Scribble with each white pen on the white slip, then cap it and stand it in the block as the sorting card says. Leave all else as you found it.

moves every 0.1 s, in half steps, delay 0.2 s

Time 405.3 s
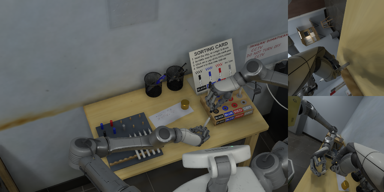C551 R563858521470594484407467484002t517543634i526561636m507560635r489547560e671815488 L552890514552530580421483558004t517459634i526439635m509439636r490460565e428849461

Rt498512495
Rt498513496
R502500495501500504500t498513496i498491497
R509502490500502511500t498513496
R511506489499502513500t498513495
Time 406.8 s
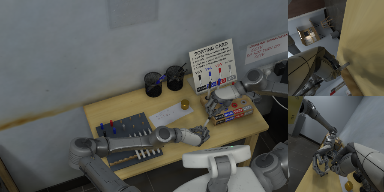C551 R562867518462591484410460486001t517543634i526561635m507559635r489547560e674819486 L552890514552530580421483558004t517459634i526439635m509439636r490460565e428849461

Rt497513496
Rt497513496
Rt499506498i499495498m500498499
Rt500500499i500499500m500499500
Rt500499500i500501500m500501500
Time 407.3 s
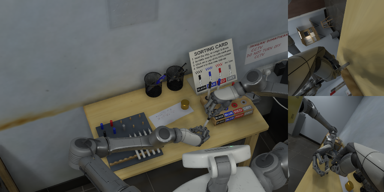C551 R562868518462591485410460486002t517542634i526561635m507559635r489547560e673819486 L552890514552530580421483558004t517459634i526439635m509439636r490460565e428850461

hold
Rt500500499i500501500m500502500
Rt500499500i500501500m500502500
Rt499495500i500505500m500506500
Rt499494500i499506499m500508500r500498505
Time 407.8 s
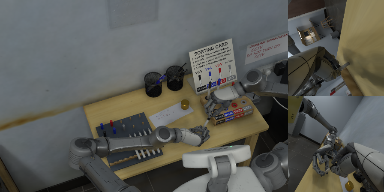C551 R562868518462591485410460486005t517540634i526563636m507561635r489547560e673819486 L552890514552530580421483558004t517459634i526439635m509439636r490460565e428850461

Ri499504499m500506500
Rt500498500i500501500m500502500r500499506
R501492497r500499506
R506482498503500497500
R510474498504500494500r500499504
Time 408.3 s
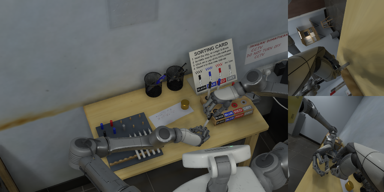C551 R562868518462591484410460486018t516534634i526568635m507568635r489545566e673819486 L552890514552530580421483558004t517459634i526439635m509439636r490460565e428850461

R511472500504500494500r500499502
R515482505
R517494510
R515506511
R509510505
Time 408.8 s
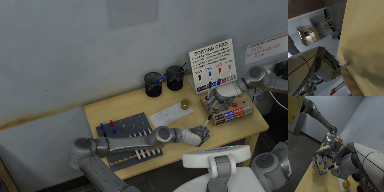C551 R565863520465593487408463485017t516534634i526567635m507568635r489543571e674815484 L552890514552530580421483558004t517459634i526439635m509439636r490460565e428850461

R497512499
R487516494
R483518494
R484520493i500503501
R486520493i500506502
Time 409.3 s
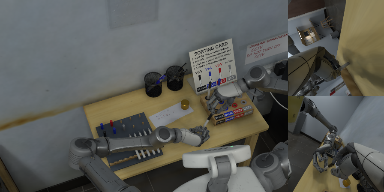C551 R566866521465593487408463485015t516534634i525563634m507568635r489543571e674816485 L552890514552531580421483558004t517459634i526439635m509439636r490460565e428850460

Ri501510504
Ri502514506
Ri502517506
R494518496i503519507
R501512497i503521507
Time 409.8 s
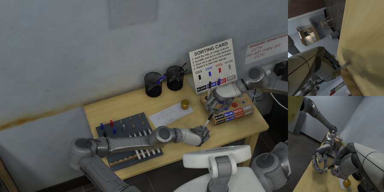C551 R565866521464592486408463485012t516534634i524557631m507568635r489543571e674817486 L552890514552531580421483558004t517459634i526439635m509438636r490460565e428850461

R510502498i503522507
R510496498i503521505
R506492498
R497490493i501507500
R486488486i500495499
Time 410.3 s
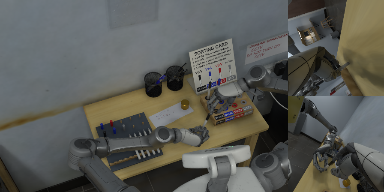C551 R566865521465593486408463485022t516534634i527578638m507568635r489543571e674816484 L552890513552530580421483558004t517459634i526439635m509439635r490460565e428850460

R479494485i499488498
R481506486i498487498
R485520491
R486528493
R489524494i500499499
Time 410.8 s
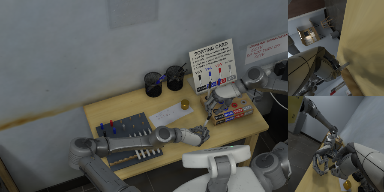C551 R563865519465593487408463485018t516534634i526569636m507568635r489543571e674816485 L552890514552530580421483558004t517459634i526439635m509439636r490460565e428849461

hold
hold
hold
Rt500502500i500497500m500498500 Lt503485495i498508497m499507497
Rt501504500i500496500m500496500 Lt500501500i500501500m500501500
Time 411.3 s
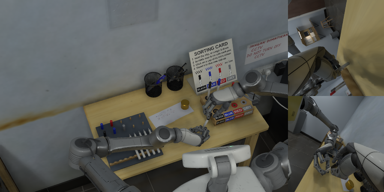C551 R562869518465593487408463485017t516534634i526567635m507568635r489543571e673818487 L552890514552530580421483558004t517459634i526439635m509439636r490460565e428849461

Ri500496500 Li500499500m500499500
Rt501503500i500496500m500496500
Rt500503500i500496500m500496500 Lt500499500i500499500m500499500
Rt500503500i500495500m500496500 Lt500500499i500499500
Rt500501500i500495500m500495500 Lt499504499i500495499m500495499
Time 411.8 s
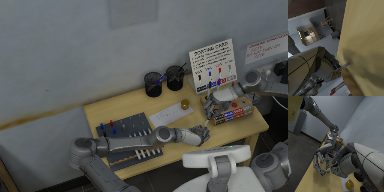C551 R562869518465593487408463485008t517539634i526562635m507563635r489543571e673818487 L552890514552530580421483558008t517462634i526438636m509437636r490460565e428849461

Rt500498500i500495500m500501500 Lt499506500i500494500m499493499r500498503
Rt500504499i499499499m500499499 Lm498494499r500498504
Rt501512497i499498499m499497498r500500498 Lt500502501i500498500m498498500r500498504
Rt502514496m499495498r500500497 Lm499501500r500498504
Rt501511497i499496498r500500497 Lt500499500
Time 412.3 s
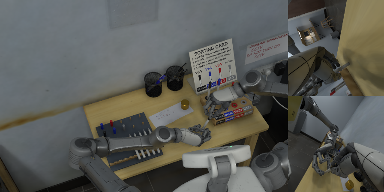C551 R562869518465593487408463485005t517538634i526557635m507561635r489543571e673818487 L552890514552530580421483558020t516467634i526432636m507431635r490458568e428849461

Rt500509497i498494497m500494497r500500497
Rt500508497m500493497r500500497
Rt500509497i499495498r500500497 L494492490
Rt500509497m500494498r500500497 L484482476
R503492503t500510497r500501497 L466470469490494497500
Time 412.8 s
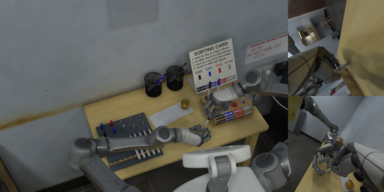C551 R562869518465593487408463485002t517541634i525558635m506560635r489543566e673818487 L552890514552530580421483558019t516467634i526432635m507432635r490457571e428849461

R513478512t500509497r500501497 L447462470472486494500
R514460514503504490500t500509497i499496499r500501497 L427458480453476491500
R504440511507510475500t500509497r500501498 L416456489440468490500
R489426509510518461500t500510497i499495499 L404460491433464490500
R476422514515524451500t500512496i498494498m500493497r500502499 L394470489433462488500
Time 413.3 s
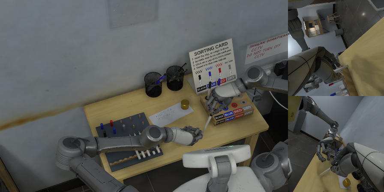C551 R564864521469594488406468486002t517542634i526558635m507561635r489545562e673816486 L539882507544548576413500549019t516467634i526432635m507432635r490457571e419838454

R479436543514522455500t500513495m500492496 L383486482433462488500
R494460587509512475500t500514495i498494497 L374500477435464489500
R509484608503504490500t500513495e456496541 L373512474438466490500
R520500604t500513495 L372518472440468490500
R520510576t500513495 L374520471442470491500
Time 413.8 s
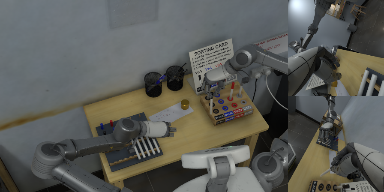C551 R562849535499600500400499500001t517542634i525557635m507561635r489547560e662804494 L508879502529583548405529508019t516467634i526432635m507432635r490457571e406816434

R515522542t500513496 L381522472445472492500
R507524517t499513496 L407526479457478496500
R503516503t499511496i499495498 L445532486473486498500
R502506499t499509497i499497499m499494497 L475532493487494501500
Rt499509497 L490520497
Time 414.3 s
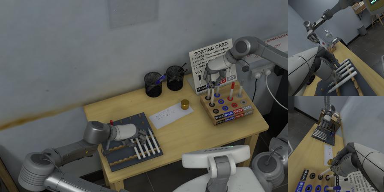C551 R566853549500600500400500500001t517542634i525557635m507561635r489547560e658807499 L479885494530595514410532470019t516467634i526432635m507432635r490457571e401806417

Rt499509497 L497508499
R499498498t499509497i499496499
Rt498509497
Rt498509497 L499498498500500500500
Rt498509497
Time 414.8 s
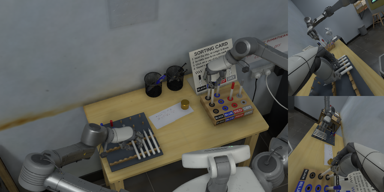C551 R566854549500600500400500500001t517542634i525558635m506560635r489547560e658807499 L477889493529595511410531468019t516467634i526432635m507432635r490457571e401808418

Rt498509497
Rt498509497
Rt498509497 L501506497t500498500i499502500m500502500
R501500497t498509497 L501518497500498500500t500493499m500503499
R501502497t498509497 L499524498t500499500i499500500m500501500
R501504497t497508497 L499522498500498500500t500497500i500501500m500502500
R501506497t497508497 L499518498t501489496i499506498m500506498r500500498
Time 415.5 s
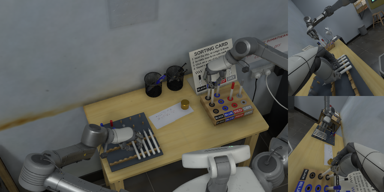C551 R566854549500600500400500500001t517542634i525558635m506560635r489547560e658807499 L477891493529595511411531468015t516465634i525433635m507433635r490457571e401809418

R501506497t497508497 L499514498t500499500i501500500m500501500r499500500
R499506498t497509497 L499510498t499504501i501499501m500498501r500500501
R499506498t497509497 L501508497t499508502
R499508498t497509497 L501506497t499505501
R499508498t497509497
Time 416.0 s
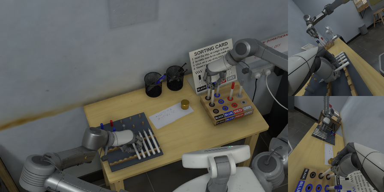C551 R566856549500600500400500500001t517541634i525557635m506560635r489547560e658808499 L477896493529595511411531467010t517461633i526434635m507435635r489457571e400812419

R499506498t497509497 Lt499506502m500498501
Rt497509497 Lt499507502
Rt496509497 Lt499508502i500499500
Rt496509497 Lt498509502
Rt496509497 Lt498510502
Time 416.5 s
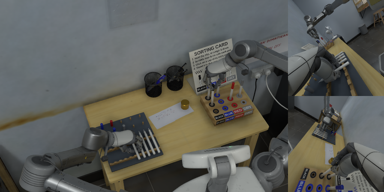C551 R566858549500600500400500500001t517541634i525557635m506560635r489547560e658809499 L477896493529595511411531467010t517461633i526435636m507435635r490457572e400812419

R502500499501500502500t496509497 Lt500502501i500504500m500503500
R504504500499500503500t496509497 Lt500499501i500505500m500504500
R505508502497500503500t496509497 Li500505500m500499500
R505510502497500503500t496509497 Lt500498500i499503499m500503499
R504512500499500503500t496509497 Lt501487495i498508497m499508496r500500497
